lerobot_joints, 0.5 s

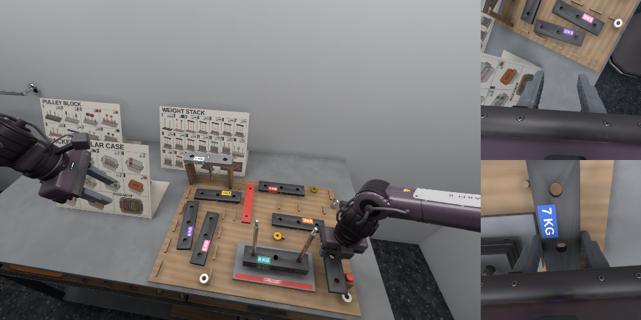R joints 87 66 -122 110 -57 -12 -38, 378 -313 93, 1 0 -100, -20 -98 -1, 50. L joints 127 76 -118 113 -73 19 47, 469 293 358, 21 -32 -92, -97 -15 -17, 45. Torso joints 836. Base. Camera 139 -6 760, 71 -5 -70, -7 -100 0
{"right_j1.pos": 87.3, "right_j2.pos": 66.1, "right_j3.pos": -121.8, "right_j4.pos": 110.0, "right_j5.pos": -57.0, "right_j6.pos": -12.4, "right_j7.pos": -38.2, "right_grip.pos": 45, "left_j1.pos": 127.4, "left_j2.pos": 76.4, "left_j3.pos": -117.6, "left_j4.pos": 113.3, "left_j5.pos": -72.8, "left_j6.pos": 18.5, "left_j7.pos": 46.9, "left_grip.pos": 40, "t1.pos": 835.6, "forward.pos": 0.0, "left.pos": 0.0, "turn_left.pos": 0.0}

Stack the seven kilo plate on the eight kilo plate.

{"right_j1.pos": 105.6, "right_j2.pos": 72.0, "right_j3.pos": -116.1, "right_j4.pos": 122.5, "right_j5.pos": -77.5, "right_j6.pos": -2.1, "right_j7.pos": -56.1, "right_grip.pos": 36, "left_j1.pos": 127.4, "left_j2.pos": 76.4, "left_j3.pos": -117.6, "left_j4.pos": 113.3, "left_j5.pos": -72.8, "left_j6.pos": 18.5, "left_j7.pos": 46.8, "left_grip.pos": 40, "t1.pos": 835.6, "forward.pos": -0.1, "left.pos": 0.0, "turn_left.pos": 0.0}
